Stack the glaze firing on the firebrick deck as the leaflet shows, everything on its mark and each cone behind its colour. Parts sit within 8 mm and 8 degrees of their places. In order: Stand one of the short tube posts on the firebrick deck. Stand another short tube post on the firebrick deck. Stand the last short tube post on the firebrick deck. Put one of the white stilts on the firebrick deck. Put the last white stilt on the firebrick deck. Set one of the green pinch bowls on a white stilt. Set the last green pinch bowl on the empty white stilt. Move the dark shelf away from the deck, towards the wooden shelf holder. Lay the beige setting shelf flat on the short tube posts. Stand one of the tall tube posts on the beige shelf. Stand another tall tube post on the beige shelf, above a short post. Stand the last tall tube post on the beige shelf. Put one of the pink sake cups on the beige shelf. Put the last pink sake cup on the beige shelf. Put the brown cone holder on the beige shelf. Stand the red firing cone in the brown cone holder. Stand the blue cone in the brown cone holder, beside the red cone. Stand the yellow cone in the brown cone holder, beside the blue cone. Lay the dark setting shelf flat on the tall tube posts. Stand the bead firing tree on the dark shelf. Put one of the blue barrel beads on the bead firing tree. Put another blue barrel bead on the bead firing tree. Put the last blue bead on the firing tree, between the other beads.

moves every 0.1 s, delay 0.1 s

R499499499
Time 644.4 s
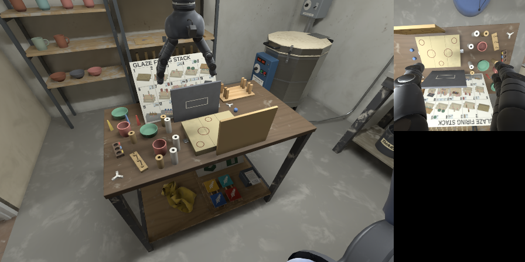C543 R491563389499600500403499475152t500408677i515590678m485590678e588454342

R499498499
R499495498e501498502
R499490498e501493502
R499486498e500489502
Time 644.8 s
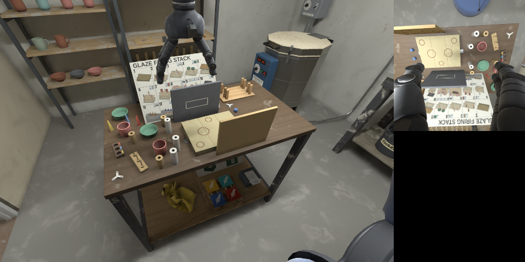C543 R490563388499600500403499475152t500408677i515590678m485590678e588455342

R499483498e500486502
R499480499e500483502
R499476499e500480501
R499474499e501479500
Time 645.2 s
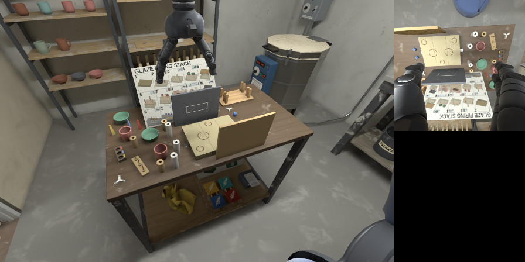C543 R490562389499600500403499475152t500408677i515590678m485590678e588455342

R500473498e501479500
R500476498e501481501
R499478498e500481502
R499479499e500481502
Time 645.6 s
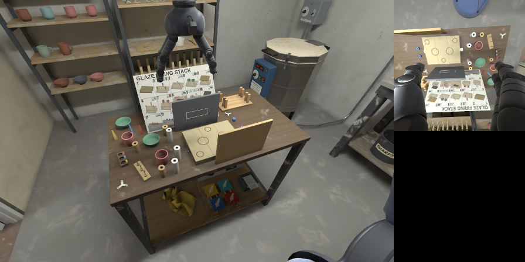C543 R491561388499600500403499475152t500408677i515590678m485590678e588455341

R499478499e500481502
R499478498e500481502
R499477498e500481502
R499478498e500481502
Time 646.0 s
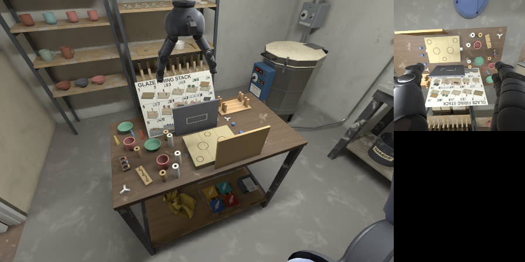C543 R491561388499600500403499475152t500408677i515590678m485590678e588455341

R499479498e500481502
R499478499e500481502
R499478499e500481502
R499477498e501481502
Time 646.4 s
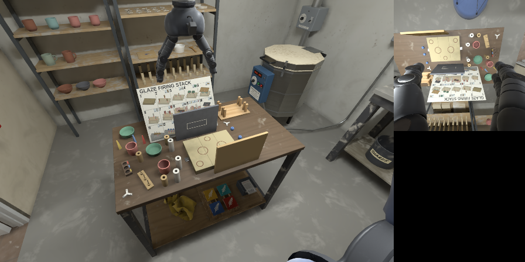C543 R490561389499600500403499475152t500408677i515590678m485590678e588455341

R499478498e501481502
R499477498e500480501
R499478498e500481502
R499479498e501482502
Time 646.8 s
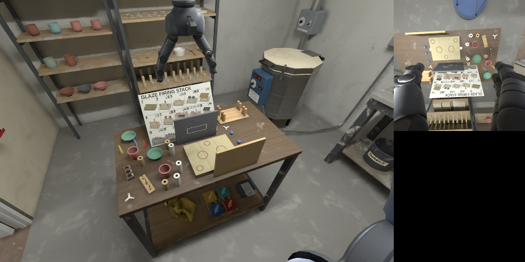C543 R490561388499600500403499475152t500408677i515590678m485590678e588455341

R499479499e500482502
R499479499e500482502
R499478498e501481502
R499478498e501481502
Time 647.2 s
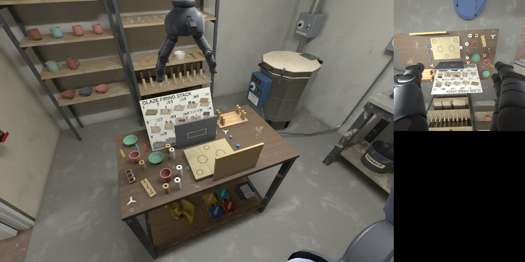C543 R490561388499600500403499475152t500408677i515590678m485590678e588455341

R499477498e500480502
R499477498e500480502
R499477498e500480502
R499477498e500481502
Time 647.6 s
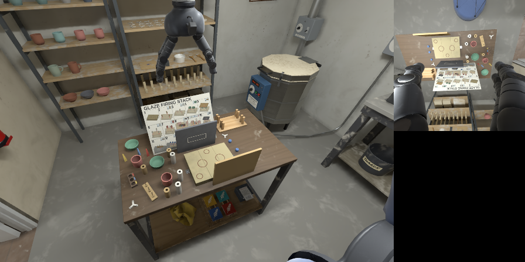C543 R490561388499600500403499475152t500408677i515590678m485590678e588455341

R499478498e500481502
R499478498e500481502
R499479499e500481502
R499482498e501483503
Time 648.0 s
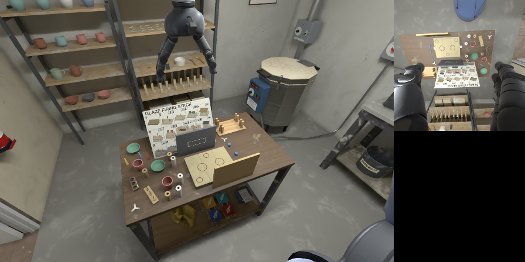C543 R490561388499600500403499475152t500408677i515590678m485590678e588455341

R499486498e501486504
R499489498e501491504
Re500496503
hold
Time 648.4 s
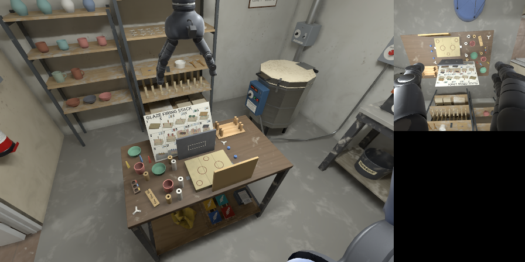C543 R491563388499600500403499475152t500408677i515590678m485590678e588455341

hold
hold
B500499501
B500494506
R499498499 B500488512
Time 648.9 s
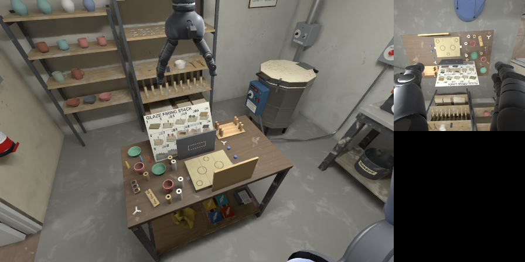C543 R491563388499600500403499475152t500408677i515590678m485590678e588454341

B500482518
B500476523
B500471529
B500466534
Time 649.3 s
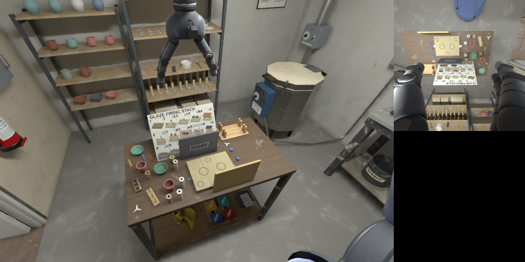C543 R491563389499600500403499475152t500408677i515590678m485590678e590455342

B501461538
B501457543
B501455545
B501451548
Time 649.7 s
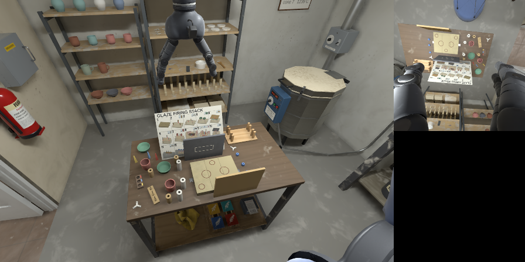C543 R491563389499600500403499475152t500408677i515590678m485590678e588454342

B502448551
B502448551
B501449551
B501449550
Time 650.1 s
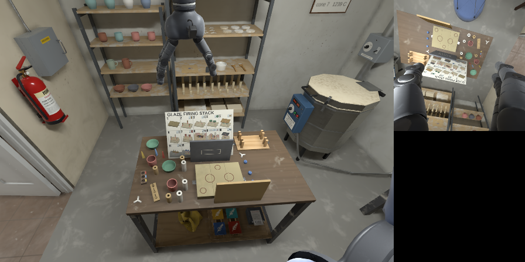C543 R491563389499600500403499475152t500408677i515590678m485590678e588454342

R497498497 B502450549
B502452547
B501456544
B500459541
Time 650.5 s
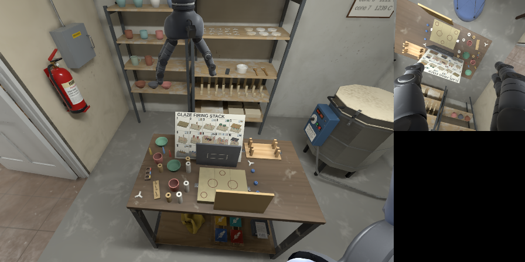C543 R490563388499600500403499475152t500408677i515590678m485590678e587454342

B500463536
B501468531
B501474526
B500480520
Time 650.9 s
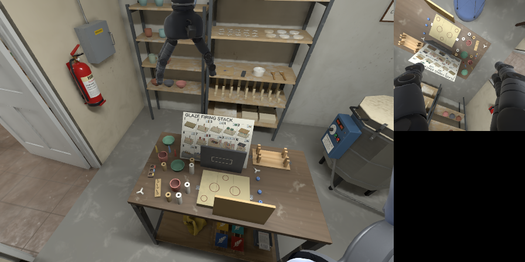C543 R490563388499600500403499475152t500408677i515590678m485590678e587454341

B500486514
B500492508
hold
hold
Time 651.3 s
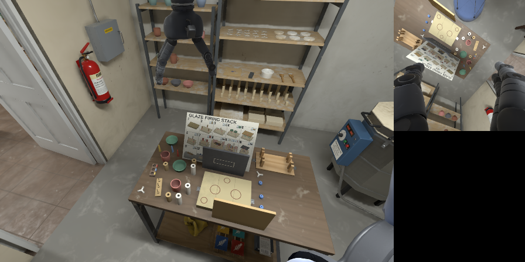C543 R490563388499600500403499475152t500408677i515590678m485590678e587454341

hold
hold
hold
R498506500500499500500t500507500i500493500m500493500
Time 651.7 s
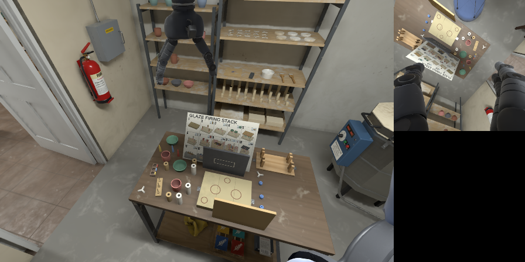C543 R490563388499600500403499475152t500408677i515590678m485590678e588454341

R495514500500498500500t500512500i500488500m500488500
R491522500500496500500t500511500i500489500m500489500
R489527501500495500500t500509499i500490499m500490499
R489533503501495500500t500507499i500489499m500489499e489514517
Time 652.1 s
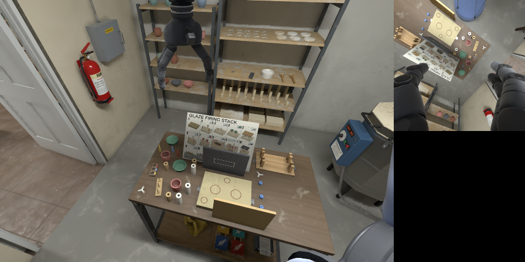C543 R488569389499600500404499472138t500419677i515579679m485579679e586457345

R489535503501495500500t500506500i500489500m500489500e488515517
R489536502500494500500t500506500i500488500m500488500e488518519
R488536502500494501500t500507500i500487500m500487500e489520519
R488537503501494501500t500508500i500488500m500488500e488520519
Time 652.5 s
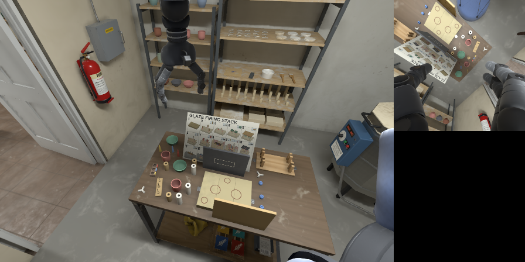C543 R484584391500600499407500464117t500427677i515567678m485567678e581463352

R488537502501494500500t500508500i500488500m500488500e486520519
R488536502501494500500t500508500i500488500m500488500e486521519
R488536503501494501500t500509500i500488500m500488500e486522518
R488537503500494501500t500510500i500488500m500488500e486522518
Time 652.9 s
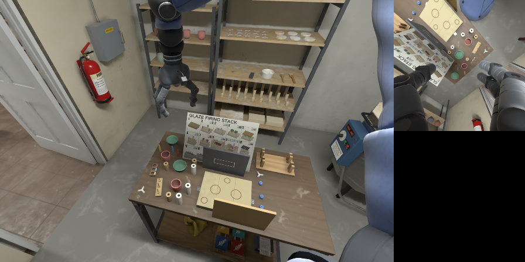C543 R479601393500600500410500455093t500436677i515552678m485552678e574471359

R488537502500494501500t500510500i500488500m500488500e489532522
R488537503501494500500t500510500i500488500m500488500e493539525
R489537503501495500500t500511500i500488500m500488500
R488536503500495500500t500512500i500495500m500495500
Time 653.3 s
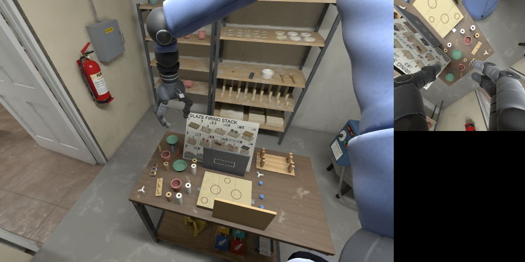C543 R475618395500600500415500447067t500448677i515538678m485538678e568483368

R487536501500494501500t500512500i500495500m500495500
R487537502501494501500t500512500i500497500m500497500e483523512
R488537503501494500500t500508500i500499500m500499500e483527513
R488536503501494500500t500506499i500493499m500493499e490538516
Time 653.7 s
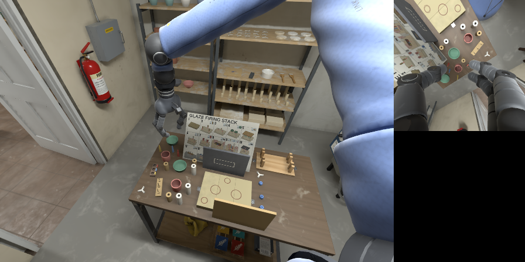C543 R470634397500600499420499441046t500462677i515530678m485530678e561494374

R489537503501494501500t500503500i500499500m500499500e493542516
R489538503500494501500t500506499i500496499m500496499
R488536502501494500500t500513497i500492498m500492498
R487537501501494500500t500502500i500499500m500499500
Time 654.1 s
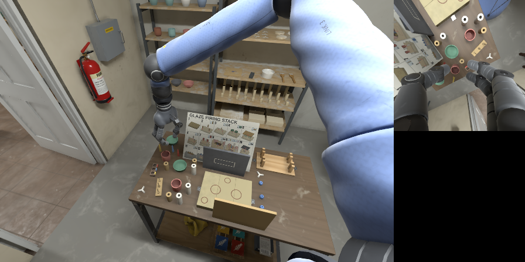C543 R465651399500600499425499433036t500468676i515527678m485527678e555508380

R487536502501495500500i500503501m500503501e480526507
R488537503500494500500e480525506
R488536503501494501500
R489537503501494501500e488536507
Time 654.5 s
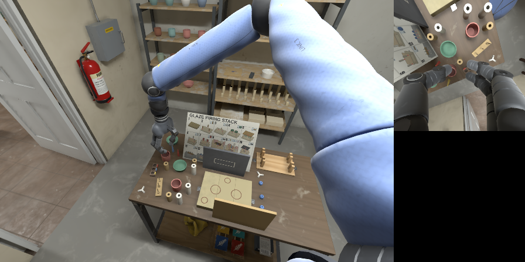C543 R460667400501600499432500427033t500471676i515527678m485527678e546519383

R489537503501495501500i500501500m500501500e491542507
R490538502500495500500e491543506
R490537502501495500500e485534503
R491533501501496500500
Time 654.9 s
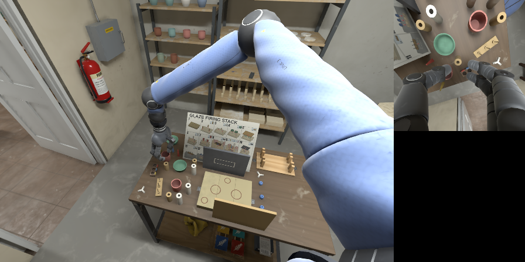C543 R456684402500600499438499422035t500471676i515528678m485528678e541535385

R492529500501497500500
R495522500501498501500
R498516500
R500508499
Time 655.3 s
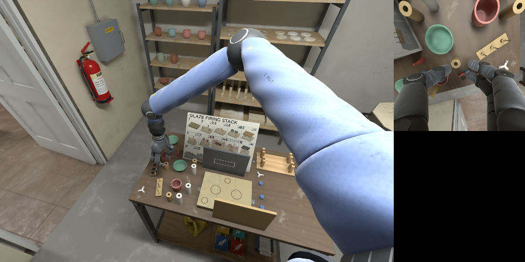C543 R453697403500600500442500419035t500471676i515528678m485528678e536545386

hold
hold
hold
hold
R499498499
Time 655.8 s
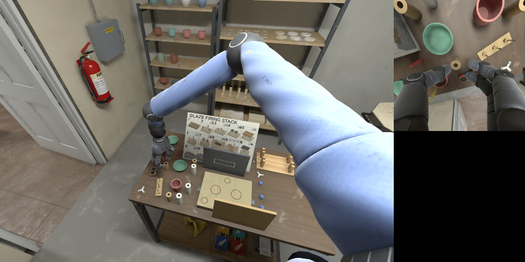C543 R453700404500600500442500419035t500471676i515528678m485528678e535547386

R499497498
R499497498
hold
hold
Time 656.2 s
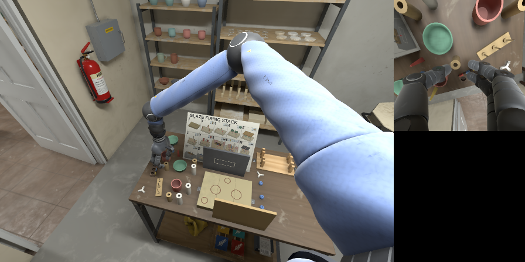C543 R452699403500600500442500419035t500471676i515528678m485528678e535546386

R502507502500499499500e501514501
R504516504
R504522503
R502521501500500500500e501526500
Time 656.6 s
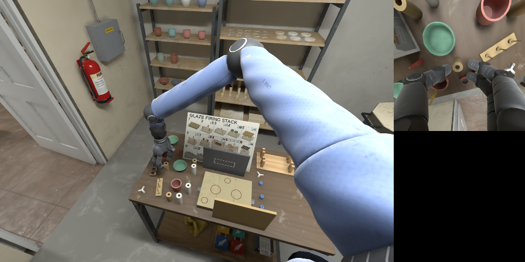C543 R454704405500600500443500418035t500471676i515528678m485528678e536550386

R501516499
R500512498
hold
R499501498
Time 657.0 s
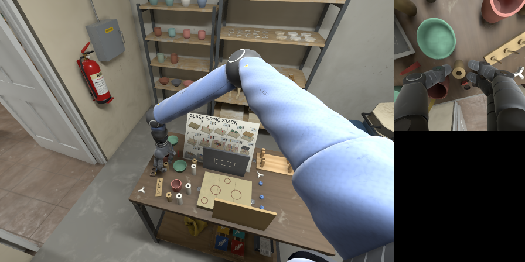C543 R454711405500600499443500418035t500471676i515528678m485528678e536558386

hold
hold
R500496499
R500495499
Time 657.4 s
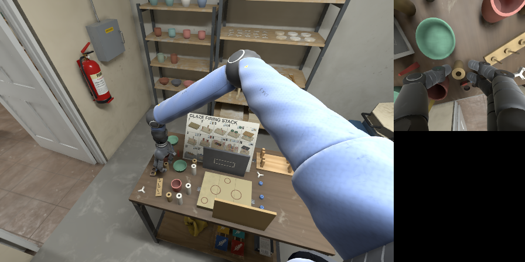C543 R454712405500600500443500418035t500471676i515528678m485528678e536559386

R500496499
R500498498
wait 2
Rt500504500i500496500m500496500
Ri500495500m500495500
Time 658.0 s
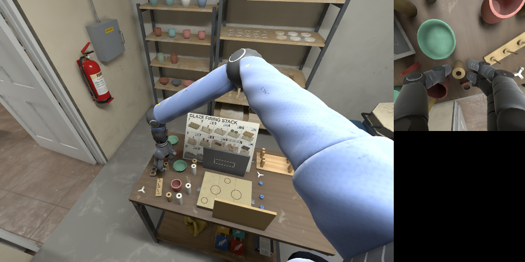C543 R454711405500600500443500418035t500471676i515528678m485528678e537558386

Rt500504500i500495500m500495500
Rt500504500i500495500m500495500
Rt500504500i500495500m500495500
Rt500504500i500495500m500495500
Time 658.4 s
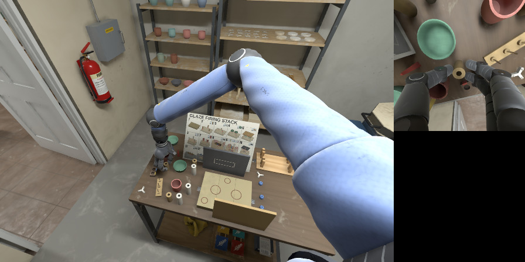C543 R454711405500600500443500418024t500476676i515522678m485522678e536558386

Rt500504500i500495500m500495500
Rt500499500i500495500m500500499
Ri500495500
Ri500495500m500501500
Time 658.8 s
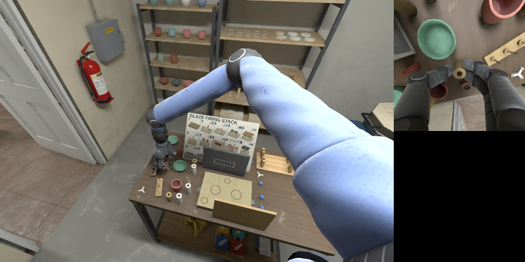C543 R454711405500600500443500418019t500477677i515517678m485521678e537558386

Ri500495500
Ri500495500
Ri500499500m500499500
Rt500507498i500496498m500495498
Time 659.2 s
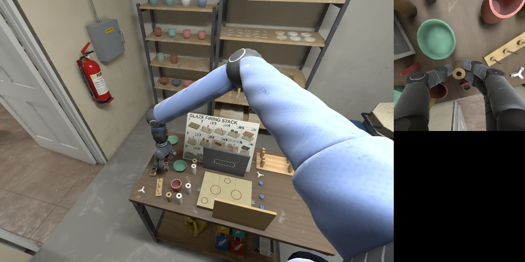C543 R454711405500600500443500418019t500476677i515512679m485522678e537558386

Rt500510497i500495497m500493497
hold
Rt500509497i500494498m500492498
Rt500510496i500494498m500490497
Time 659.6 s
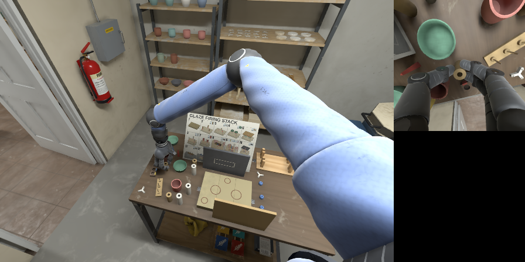C543 R454711405500600500443500418014t500479676i515510677m485521678e537558386

Rt500510496m500489496
Rt500512496i500494498m500487496
Rm500486495
R499497499t500512496
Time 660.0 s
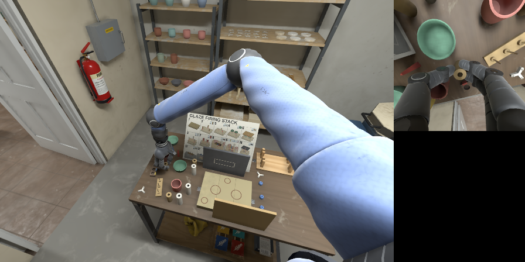C543 R454711405500600500443500418011t500480675i515507676m485521678e537558386

R499492499
R500485498
R506478494500499500500
R513474489500497500500
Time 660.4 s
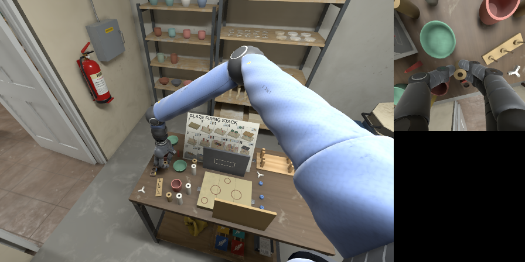C543 R455707404500600500443500418011t500480676i515507676m485521678e537556386

R524476482500494501500
R534481474499491501500t500513495m500484495e534481501
R540487472499491500500i500495498m500484494e535483500
R540491471498490500500t500516493i500493497m500482493e541498499
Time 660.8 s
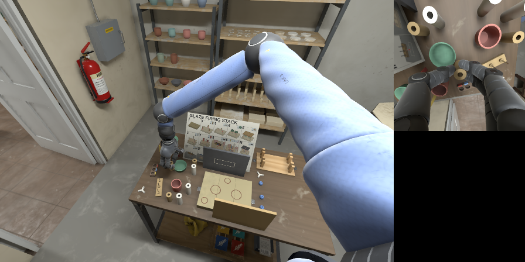C543 R466697396499600500451499413011t500480676i515507676m485521678e550547387

R540494472498490500500e548508498
R541495471498490500500t500517493i500493497m500481493e552515496
R542494471499490500500e554513494
R541494470499491500500
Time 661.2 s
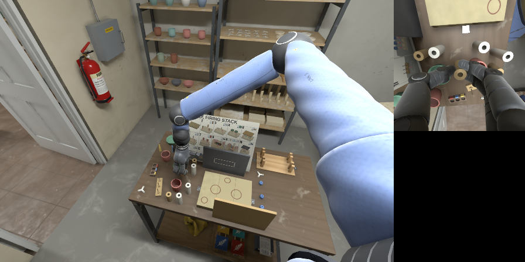C543 R484695384498600498465498406010t500481675i515506676m485521678e570547386

R537495468499491500500
R533496464498490500500
R530496461498490501500e537509490
R526499460499491501500e537517490
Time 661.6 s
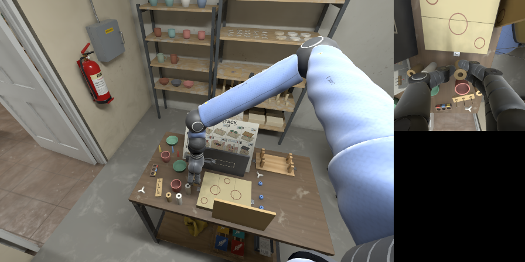C543 R499694370498600497478496402010t500481675i515506676m485521678e587549383

R523504462499492500500
R517507468499493500500
R509513480499496500500
R504515490
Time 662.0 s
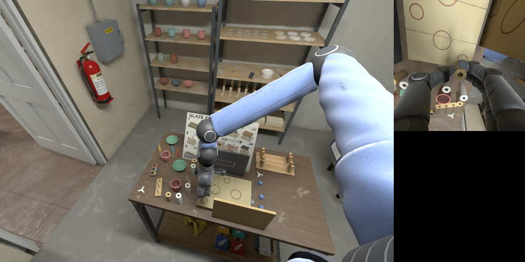C543 R508696355497600495490495401010t500481675i515506676m485521678e598554380

R501510496i500495498m500480492
hold
hold
hold
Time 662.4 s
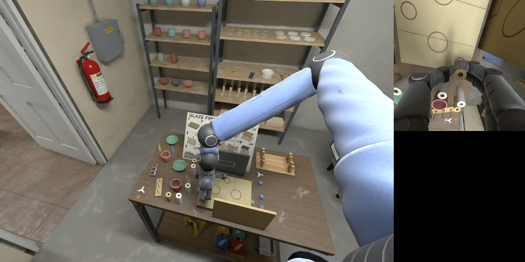C543 R509700354497600495490495401010t500481675i515506676m485521678e599557379

R500499498499499500500
R501500497
R501502497
R500503498
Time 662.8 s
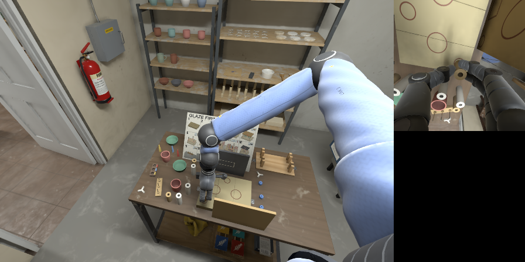C543 R509700353497600494491494401010t500481675i515506676m485521678e599558379

R499503499
R499502499
R499501498
R499501499
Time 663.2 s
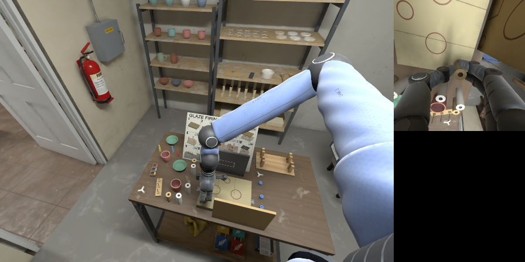C543 R510702353497600494491494401010t500481675i515506676m485521678e599559379

R499501499
R499501499
R499501499
R499499499i500496499m500479492
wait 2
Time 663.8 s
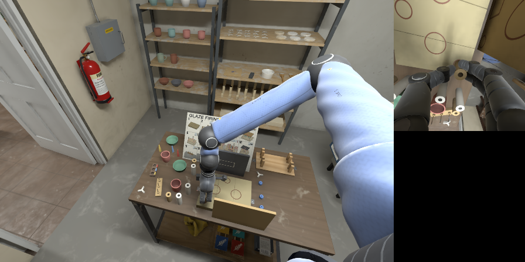C543 R509703353497600494491494401010t500481675i515506676m485521678e599560379

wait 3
Rt500514495i500496499m500482493
Rt500506498i500498499m500492497
R499499499500499500500t500499500i500501500m500501500
Rt500498500i500502500m500502500
R499499499500500500500t500497500i500503500m500503500
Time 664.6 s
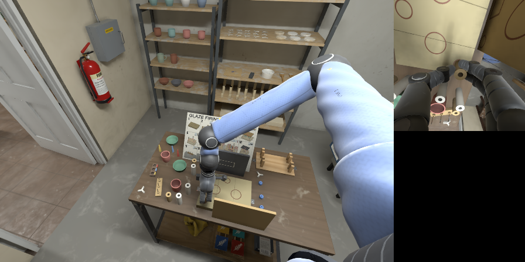C543 R509703353497600494491494401011t500480676i515507677m485522678e599560379

Rt500496500i500505500m500503500
Rt500493500i500516501m500506500
Rt500496501i500516501m500504500
Rm500500499
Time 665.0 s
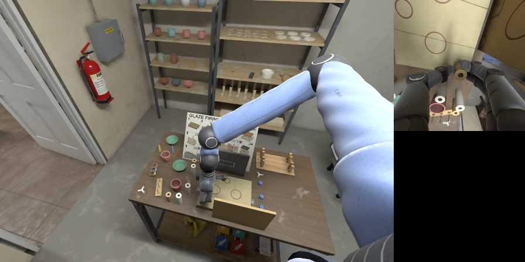C543 R509703353497600494491493401021t500476676i515513677m485526678e599560379

Rm500498500
hold
hold
R500489499t500497500i500504501m500502500
